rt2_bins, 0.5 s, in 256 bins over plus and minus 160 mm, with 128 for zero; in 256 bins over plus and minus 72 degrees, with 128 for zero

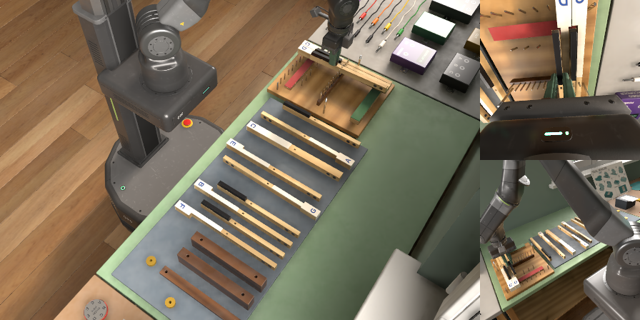R 462 350 87, 4 0 -100, -1 100 0, 10. Base. Camera 918 -766 1258, -33 45 -83, 81 59 -1

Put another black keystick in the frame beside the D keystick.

0 128 128 119 128 128 128 255 128 128 128
